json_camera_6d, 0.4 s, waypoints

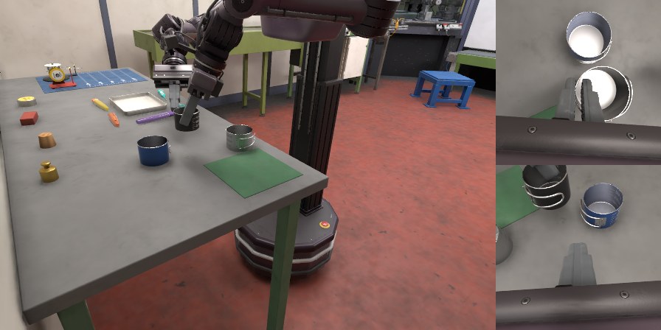R -196 -158 825, 9 93 -35, -99 4 -13, 0. L -143 -107 706, -44 81 38, -13 -48 87, 7. Camera 364, 3 -87 -48
{"right": {"position": [-0.196, -0.158, 0.825], "rotation": [0.110, -0.361, -0.926, -0.990, 0.040, -0.133], "gripper": 0.000}, "left": {"position": [-0.143, -0.107, 0.706], "rotation": [-0.886, -0.336, -0.320, -0.134, -0.476, 0.869], "gripper": 0.007}}

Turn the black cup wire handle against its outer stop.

{"right": {"position": [-0.195, -0.130, 0.820], "rotation": [0.109, -0.360, -0.926, -0.990, 0.040, -0.132], "gripper": 0.000}, "left": {"position": [-0.143, -0.076, 0.753], "rotation": [-0.893, -0.363, -0.267, -0.066, -0.481, 0.874], "gripper": 0.000}}
